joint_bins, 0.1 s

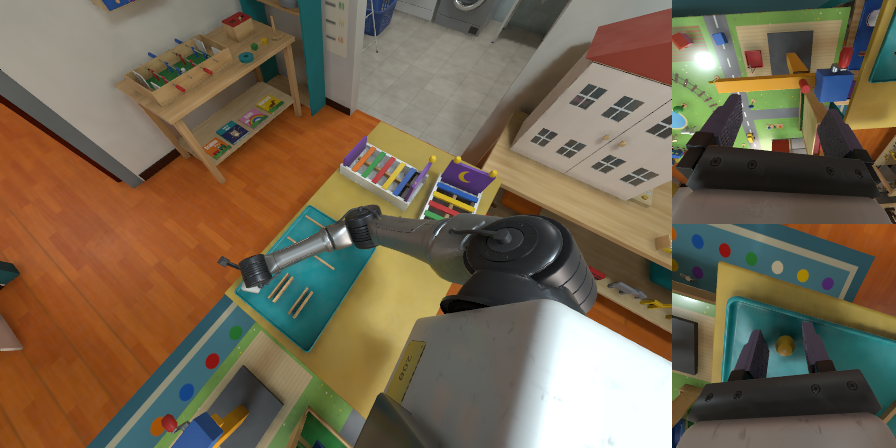R joints 36 17 -66 83 -152 70 36, 512 -32 27, 31 14 -94, 40 -92 0, 44. L joints 12 78 -10 134 -99 94 29, 349 383 329, 8 -5 -100, -28 -96 2, 94. Torso joints 428. Base. Head -57 64. Camera 194 -51 795, 24 -36 -90, -84 -55 0

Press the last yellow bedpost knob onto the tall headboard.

128 128 128 128 128 128 128 118 128 128 128 128 128 128 128 255 128 128 128 128 128 128
